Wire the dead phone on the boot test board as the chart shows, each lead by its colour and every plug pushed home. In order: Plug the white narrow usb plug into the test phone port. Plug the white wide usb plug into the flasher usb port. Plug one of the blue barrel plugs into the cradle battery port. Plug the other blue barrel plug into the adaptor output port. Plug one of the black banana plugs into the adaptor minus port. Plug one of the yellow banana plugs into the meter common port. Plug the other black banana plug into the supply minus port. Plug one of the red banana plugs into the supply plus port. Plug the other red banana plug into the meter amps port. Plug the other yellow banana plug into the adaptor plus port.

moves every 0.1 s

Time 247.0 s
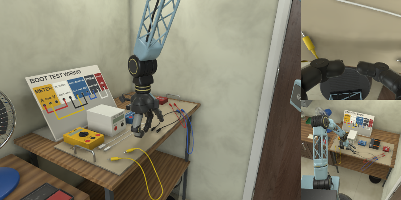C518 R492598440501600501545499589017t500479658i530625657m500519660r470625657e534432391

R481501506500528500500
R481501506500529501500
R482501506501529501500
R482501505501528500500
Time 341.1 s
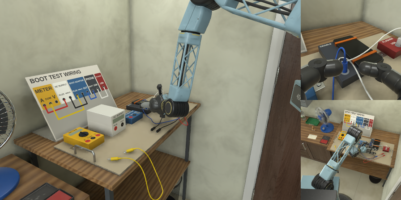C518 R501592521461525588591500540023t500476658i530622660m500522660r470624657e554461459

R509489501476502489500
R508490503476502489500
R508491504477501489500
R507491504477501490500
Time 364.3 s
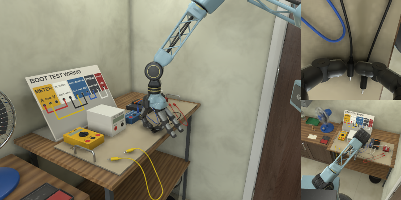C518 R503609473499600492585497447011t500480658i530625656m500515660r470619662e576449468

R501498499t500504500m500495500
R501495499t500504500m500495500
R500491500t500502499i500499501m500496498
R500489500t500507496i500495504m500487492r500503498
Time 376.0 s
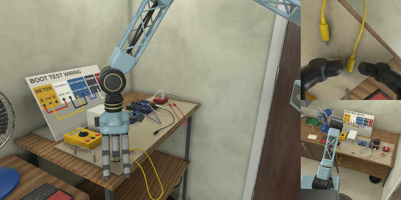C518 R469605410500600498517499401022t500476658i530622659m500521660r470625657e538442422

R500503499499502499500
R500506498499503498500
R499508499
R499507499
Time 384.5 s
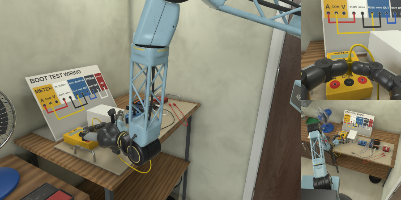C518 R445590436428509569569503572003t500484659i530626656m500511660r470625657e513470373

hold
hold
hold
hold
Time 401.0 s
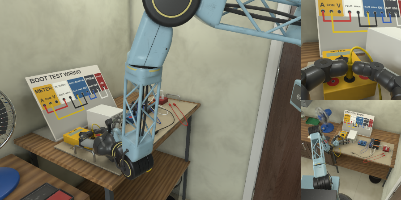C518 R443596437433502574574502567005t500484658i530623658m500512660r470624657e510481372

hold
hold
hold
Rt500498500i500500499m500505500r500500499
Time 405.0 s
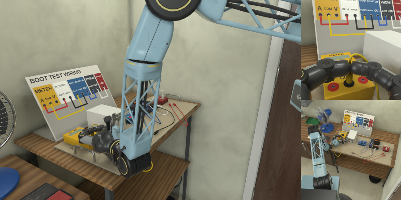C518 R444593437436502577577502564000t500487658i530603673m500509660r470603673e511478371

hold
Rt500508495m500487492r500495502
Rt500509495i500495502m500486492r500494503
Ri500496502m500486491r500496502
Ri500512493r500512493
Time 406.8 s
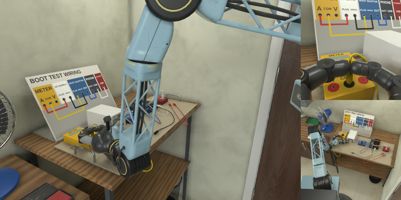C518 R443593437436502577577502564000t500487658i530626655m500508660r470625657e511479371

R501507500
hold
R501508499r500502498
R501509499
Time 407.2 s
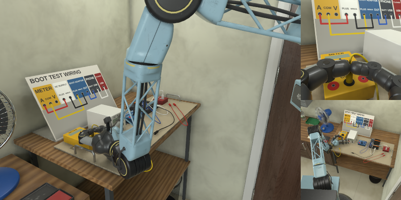C518 R443594437436502577577502564000t500487658i530626655m500508660r470626656e511479371

Re499505504
R501507500
hold
hold
R500504500t500505497m500492495r500501499
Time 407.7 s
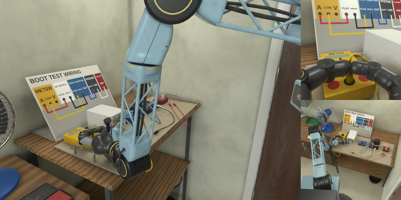C518 R443594437436502577577503564000t500487658i530626655m500508660r470626656e511480372

R500501500t500501500m500499500r500501500
R500500500t500499500m500501500
hold
Rt500498500m500501500r500500501
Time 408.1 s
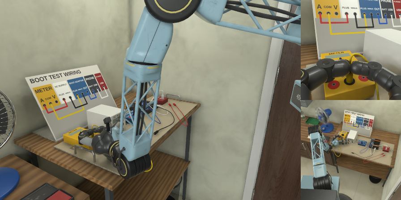C518 R443594437436502577577502564000t500487658i530626655m500509660r470625656e511479372

R502499500t500498500m500502500r500501500
R510492495498501498500t500494500m500505500
R519484490494503495500t500490501i500500501m500509500r500499501
R526485495489506491500t500489500i500499501m500511500e515451509
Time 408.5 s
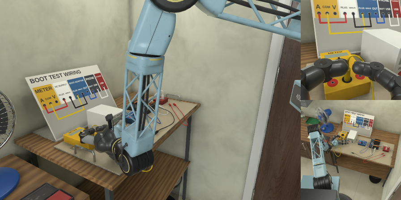C518 R447591435438508578578502562008t500482658i530626655m500514660r470626656e513472371

R529493505484509487500t500494500m500508500e519447521
R528499513480510485500e523447529
R528501515478511485500e526449533
R528502516477511485500e528452536
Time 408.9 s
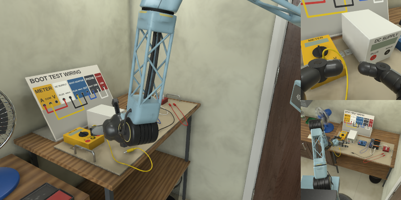C518 R460590438453540579586501551022t500476658i530625656m500521660r470625657e522450382

R528503517476511486500
R528503518475512487500
R527503517475512488500
R525503516476511490500
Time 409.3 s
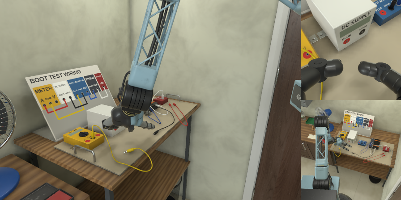C518 R471592444473568568593501537022t500476658i530625656m500522660r470625657e533435396

R524504516478511492500e524484542
R522504515480513494500e523491546
R522504515482515495500e522496547
R522504514483517496500e523500549
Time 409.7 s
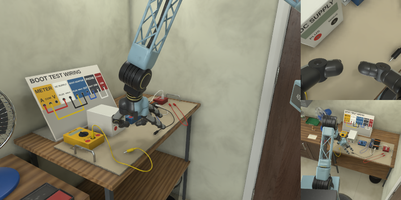C518 R481594449491588547598500520022t500476658i530625656m500522660r470625657e543430413

R523504515483518498500e525502552
R525505516483519499500e526504549
R525506516484520500500e527505546
R525506514484520501500e530507547
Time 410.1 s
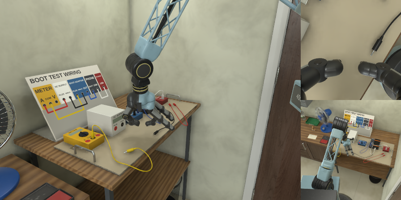C518 R493596455503597524599499488022t500476658i530625656m500522660r470625657e553431432

R524506514484519502500
R524506514485518503500
R521507513487517503500
R518510511489514504500
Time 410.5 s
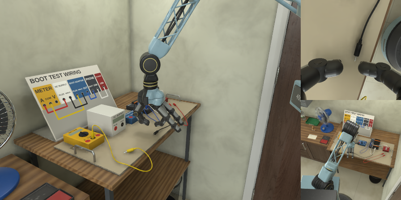C518 R502598461503600502593498462022t500476658i530625656m500522660r470625657e566434450

R515513508491511504500
R512516506493509503500
R507513504496506502500
hold
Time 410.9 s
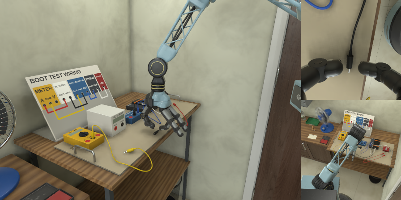C518 R507604463498600492587498450022t500476658i530625656m500522660r470625657e573439460

hold
hold
hold
R500505499500501499500
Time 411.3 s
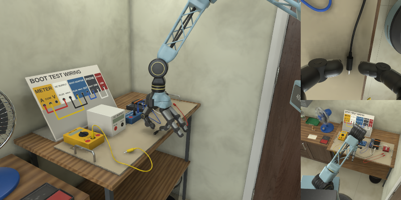C518 R507604463498600492586498450022t500476658i530625656m500522660r470625657e574439460

R499510499
R499512499500501499500
R499511500
R500507500
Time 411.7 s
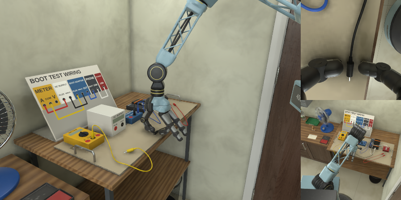C518 R507609463499600492586497448022t500476657i530625656m500522660r470625657e571443460

R500505500
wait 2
R501501500t500502501m500498500
R501498500t500505501m500495500
R501498500
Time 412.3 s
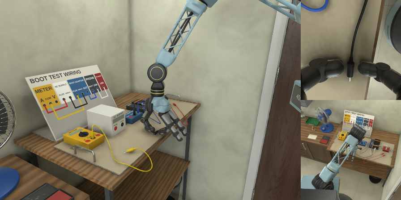C518 R507609463499600492586497448019t500478658i530625656m500520660r470625657e571443460

Rm500495500
Rt500503500m500495500
R500499500t500503500m500495500
R500497500t500503500m500495500
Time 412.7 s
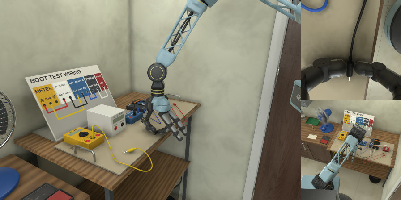C518 R507609463499600492586497448010t500482658i530625656m500515660r470625657e571442460

R500494500t500504500m500495500
R500491500t500504500m500495500
R500489500t500500499m500499500
R500486500t500504496i500498502m500491494r500498502
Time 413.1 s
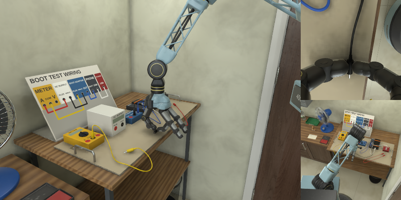C518 R507605463499600492586497449004t500484659i530625656m500512661r470625657e572440460

R500486500t500510493i500495504m500483488r500494505
R500491500t500514491i500493506m500478484r500491508
R500497499i500492506r500492507
Rt500516490i500492506m500477485r500492506
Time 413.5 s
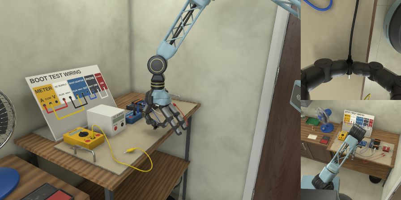C518 R507601463499600492586497449004t500483659i530618662m500511659r470618663e574437459

Ri500492506r500492506
R500501500i500492505m500478486r500494504
R500507500502500499500i500492505r500498501
R500513500504500498500i500492505m500479487
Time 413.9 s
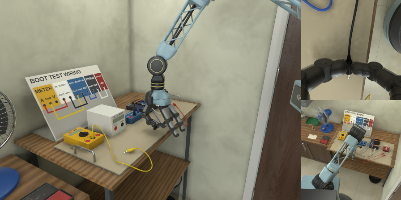C518 R507602463500600493586497448003t500483660i530609668m500510659r470606672e573438458

R499513499504500499500i500493504
R500511499504500499500t500517488i500493504r500504498
R501508500i500493504
R499507500
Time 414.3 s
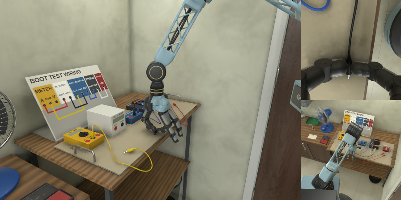C518 R507607463502600498586498448003t500483659i530600673m500510659r470606672e567440455

R500506500i500494503
R500506500m500480489r500499500
R500506500
Rm500481492r500497501
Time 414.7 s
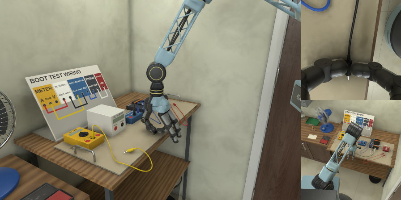C518 R507608463501600498586498448003t500483659i530595676m500509657r470606671e566440455

Rr500495503
Rr500494503
Rt500513491m500486495
R500503500t500505497m500495498r500501499
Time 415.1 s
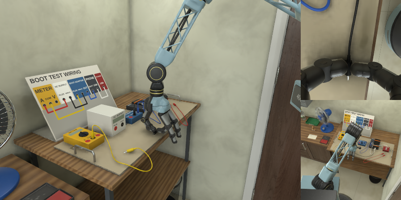C518 R507608463501600498586498449003t500483659i530595676m500509657r470600674e566440455

R500501500t500499500m500499500r500505497
Rm500500499
Rt500498500m500501500
Rr500501500
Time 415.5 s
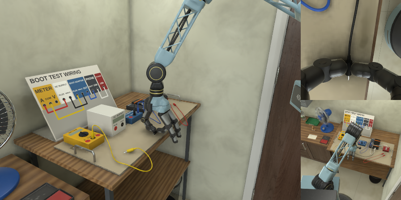C518 R507608463501600498586498448004t500482659i530595676m500510656r470604672e566440455

Rt500496500m500503500
R500502500t500493500i500510495m500508502r500506496
R499502500t500495499i500519489r500512491
Rt500498499i500520488m500506503r500514490
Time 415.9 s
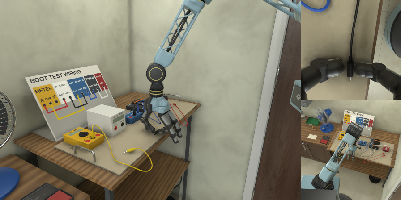C518 R507609463502600498586498448016t500477659i530603672m500516658r470610668e566440455

R499501500t500501499i500519487m500503502r500513490
Ri500513491m500502501r500509493
R500500500i500508494
Rt500503500i500504496m500499500r500503497
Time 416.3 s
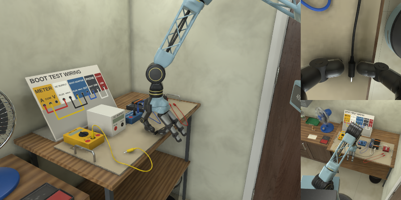C518 R507609463502600498586498448018t500478658i530623658m500519660r470623658e566441455

R501499500t500506500m500495500
R502499499r500501499
R502499499m500495500
Rt500504500m500495500
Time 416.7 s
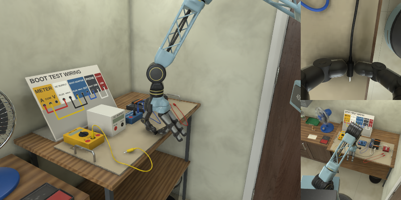C518 R507609463502600498586498448009t500482658i530620662m500515660r470624657e566440455

Rm500495500
Rt500501500m500499500
Rt500502498i500504496m500496498r500498502
Ri500503498m500496497r500496504
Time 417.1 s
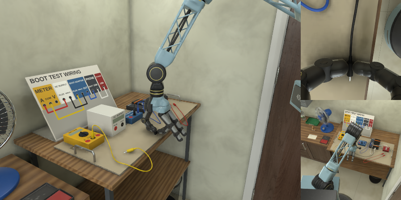C518 R507608463502600498586498448005t500484658i530619662m500512660r470624657e566440455

Rt500503498i500502498m500494497r500495504
R500499500i500502498m500495498r500494505
R500497500
R500495500i500496503
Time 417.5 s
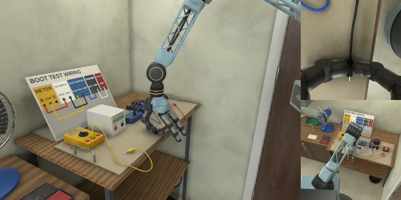C518 R507608463502600498586498448004t500484658i530620661m500512660r470619662e566440455

R500492500m500495497r500498501
R500489500t500504498i500495504m500494497r500498502
R500486500
R500486500t500505498i500497502m500492496r500497502
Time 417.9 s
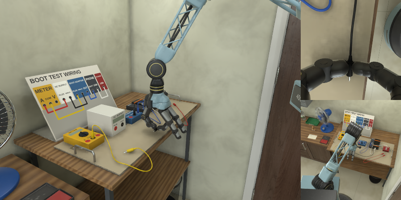C518 R507603463501600498586498448004t500484658i530616664m500512660r470617664e569437454

R500491500t500505497i500497502r500499501
R500497500t500506497i500497502m500491495r500499500
Ri500497502m500490495r500498501
Rt500507497i500497502m500489494r500499501
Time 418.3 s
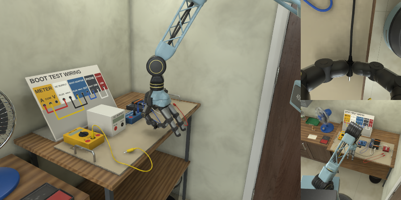C518 R507601463502600498586498448004t500484658i530612667m500511660r470613666e570435454

R499499500500501500500t500507496i500497502m500488493r500496503
R496495499499506498500
R493492499498512497500t500508495i500497502m500486492r500499500
R489494499496518496500t500509495i500497502r500499500
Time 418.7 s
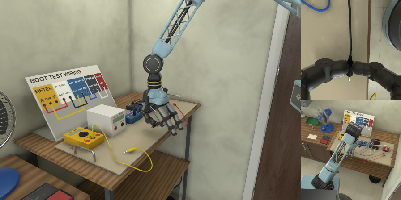C518 R505599463504600496578494438004t500484658i530609669m500511660r470611668e569435453

R487497500495522495500i500496502m500485491r500498501
R486499500495524495500t500510495i500497502m500484491r500494503
R485500499494525495500
R485501499493525496500t500511494i500497502m500483490r500495503
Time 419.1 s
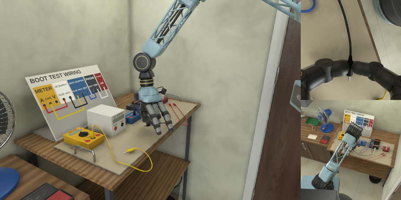C518 R499598462508598484549482415003t500485658i530606671m500511661r470605670e566440455

R485502499492526496500t500511493m500482488r500497502
R486501499492526497500
R486501499492526499500t500512492i500497501m500481487r500497502
R486501499492525500500
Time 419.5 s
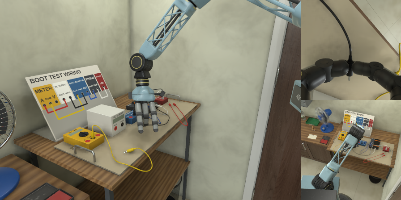C518 R492599461503595470512470405003t500485658i530602673m500511660r470603672e565447460

R487502499492525500500i500497502m500479486r500497502
R487502499492525501500e506508510
R488501499492524502500t500513491i500497502m500478485r500497502
R489501499493522502500
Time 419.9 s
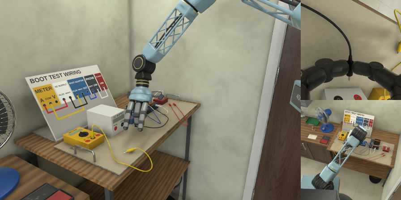C518 R486599461489591460478459412003t500485658i530600674m500511660r470600674e568450464

R489502499494519502500t500514491i500497501m500477484r500497501
R488503500495516503500
R487504502496514503500i500497501
R487506504497511503500r500498501
